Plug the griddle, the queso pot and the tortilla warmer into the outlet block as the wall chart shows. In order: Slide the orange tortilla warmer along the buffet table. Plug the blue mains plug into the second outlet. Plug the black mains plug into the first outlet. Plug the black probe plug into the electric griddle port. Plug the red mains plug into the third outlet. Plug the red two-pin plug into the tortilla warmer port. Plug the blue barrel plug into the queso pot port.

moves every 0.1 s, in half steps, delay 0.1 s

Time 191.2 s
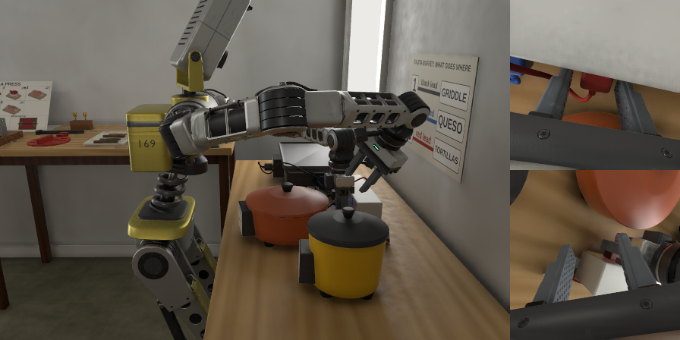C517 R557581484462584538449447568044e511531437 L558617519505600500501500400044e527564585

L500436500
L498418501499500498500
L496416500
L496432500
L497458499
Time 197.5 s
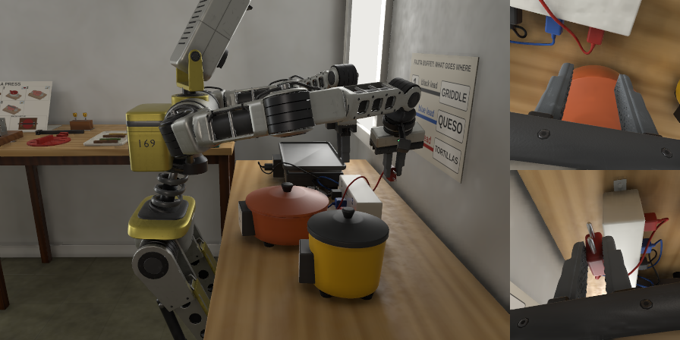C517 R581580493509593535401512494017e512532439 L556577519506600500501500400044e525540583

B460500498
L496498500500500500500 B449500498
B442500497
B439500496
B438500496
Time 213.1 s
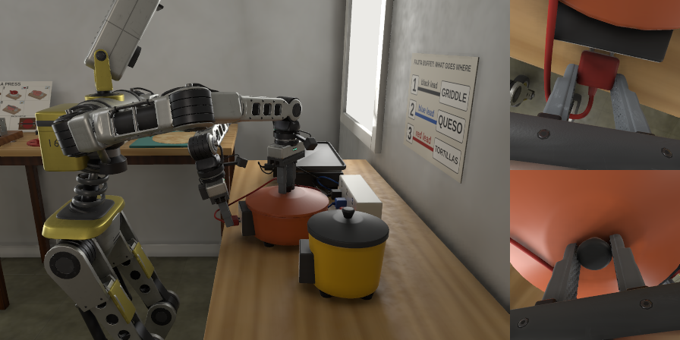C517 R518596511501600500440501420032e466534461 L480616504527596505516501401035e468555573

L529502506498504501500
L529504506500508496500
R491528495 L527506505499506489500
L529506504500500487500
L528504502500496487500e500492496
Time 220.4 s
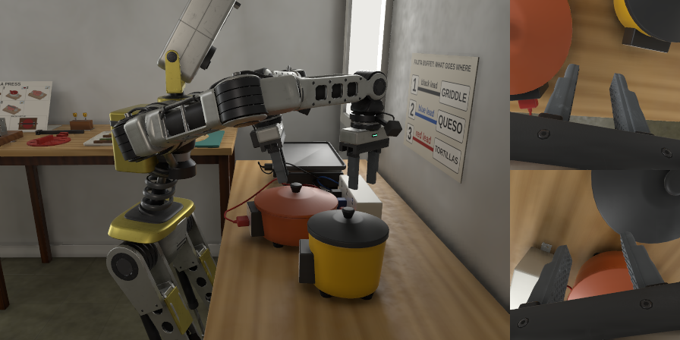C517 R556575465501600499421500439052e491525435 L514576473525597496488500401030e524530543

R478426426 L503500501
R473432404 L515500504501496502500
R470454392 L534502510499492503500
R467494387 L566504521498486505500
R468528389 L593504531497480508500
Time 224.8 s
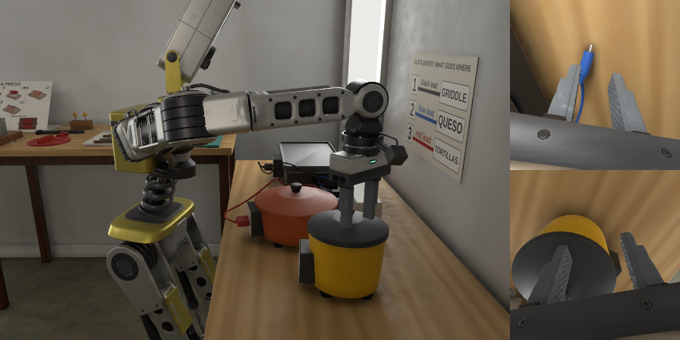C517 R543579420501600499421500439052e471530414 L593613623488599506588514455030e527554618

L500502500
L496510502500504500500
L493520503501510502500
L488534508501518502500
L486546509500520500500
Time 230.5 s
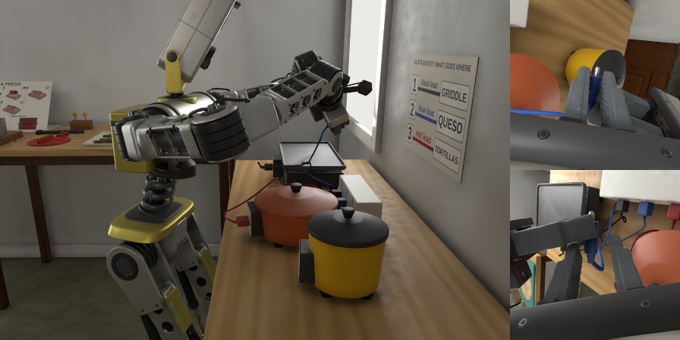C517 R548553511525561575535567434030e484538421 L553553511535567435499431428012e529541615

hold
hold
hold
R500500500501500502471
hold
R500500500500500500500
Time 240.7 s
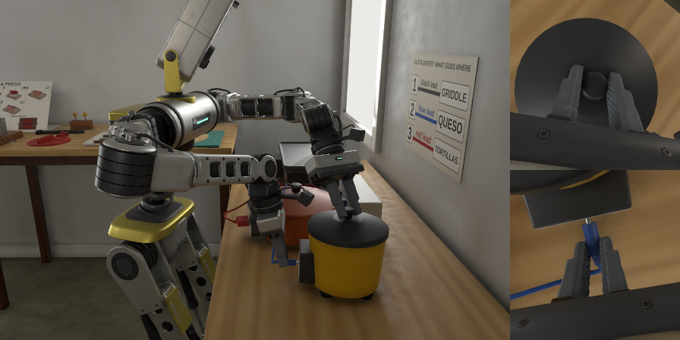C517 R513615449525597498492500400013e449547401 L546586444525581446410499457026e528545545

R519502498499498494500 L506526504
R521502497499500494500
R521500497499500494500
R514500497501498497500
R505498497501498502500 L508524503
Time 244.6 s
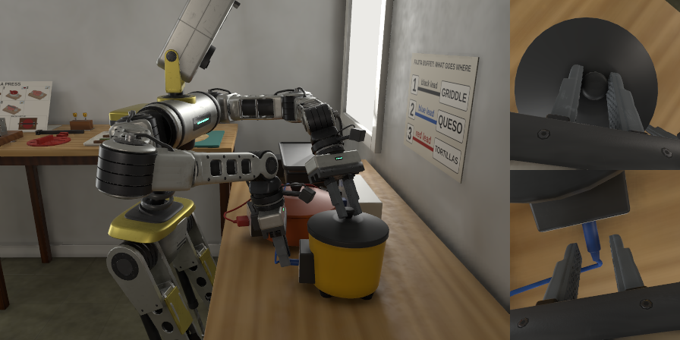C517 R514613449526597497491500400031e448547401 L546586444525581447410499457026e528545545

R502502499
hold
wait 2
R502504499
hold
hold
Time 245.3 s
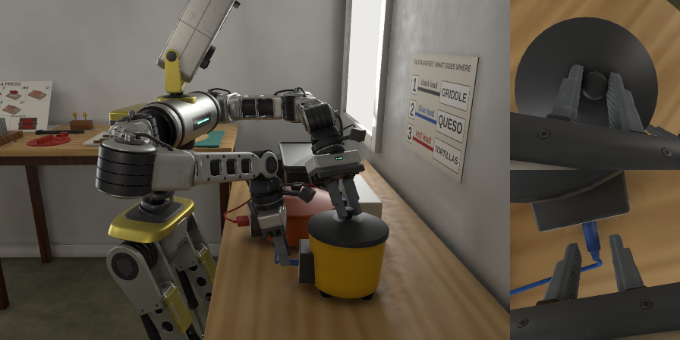C517 R514614448526597497491500400031e448547401 L546586444524581447410499457026e528545545

hold
R494470501 L507474501500498500520
R486440503499500498500e481476498 L507444501e494466501
R479420503 L500426500497500499500
R478418504 L496430500
R483436502 L499448498
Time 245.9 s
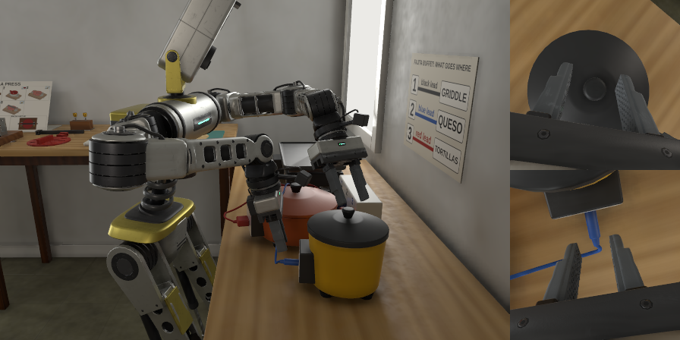C517 R511600449527596497491499400031e443542401 L547575444525581447410499456046e527538545

R489460501 L499468498
R496482500 L500486500
L500496500
R500500500 L500500500498500501500
hold
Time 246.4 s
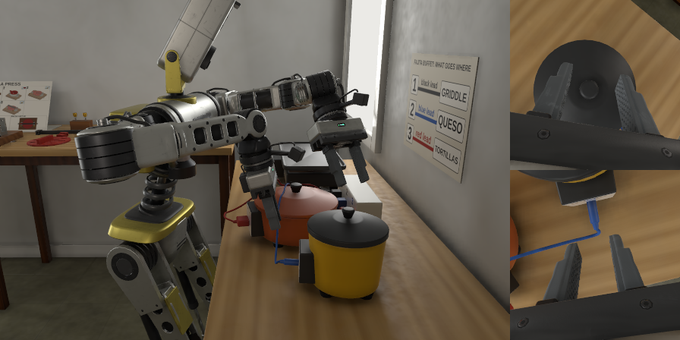C517 R509593449527596497491499400031e442541400 L547569444525581447410499457046e526536544

hold
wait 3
L503502501
hold
hold
hold
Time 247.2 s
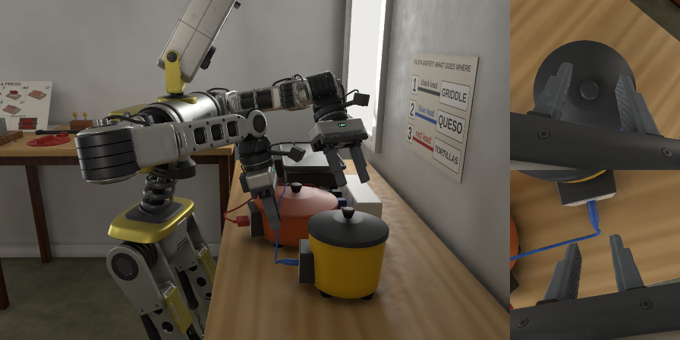C517 R509593449527596497491499400031e442541400 L547569444525580446410499457046e527536544

hold
hold
hold
hold
hold
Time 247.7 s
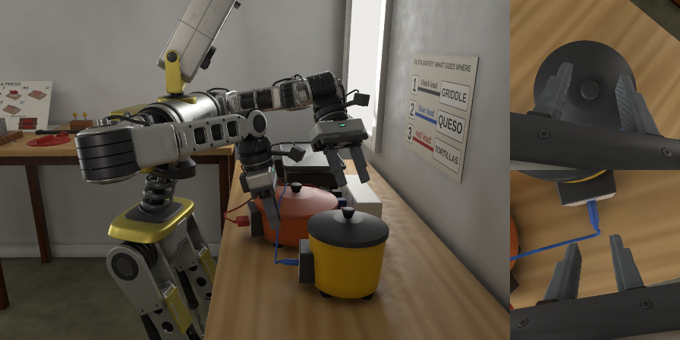C517 R509593449527596497491499400031e442541400 L547569444525580446410499457046e527536544

hold
hold
hold
hold
hold
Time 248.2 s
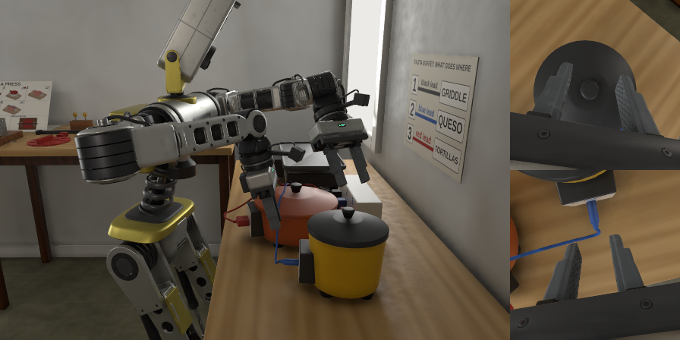C517 R509593449527596497491499400031e442541400 L547569444525580446410499457046e527536544

done
